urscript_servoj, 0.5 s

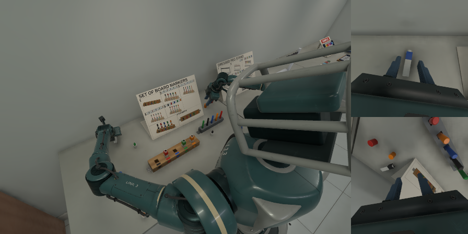R joints 89 56 -93 92 -99 68 -23, 561 -293 139, 33 8 -94, -83 49 -24, 42. L joints 78 39 -96 54 89 -39 2, 695 323 53, 55 -14 -82, -24 -97 0, 44. Torso joints 386. Base. Camera -17 331 811, 59 -38 -71, -54 -84 0
servoj([1.5540, 0.9716, -1.6299, 1.6112, -1.7209, 1.1815, -0.3941]) # right
rq_move(157) # right
servoj([1.3659, 0.6845, -1.6768, 0.9470, 1.5565, -0.6795, 0.0435]) # left
rq_move(152) # left
set_torso([0.386])
set_base([0.000, 0.000, 0.0000])

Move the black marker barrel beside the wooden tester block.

servoj([1.4927, 0.9643, -1.6170, 1.4456, -1.7522, 0.9779, -0.1140]) # right
servoj([1.3628, 0.6848, -1.6765, 0.9464, 1.5572, -0.6776, 0.0416]) # left
set_base([0.000, 0.000, 0.0001])
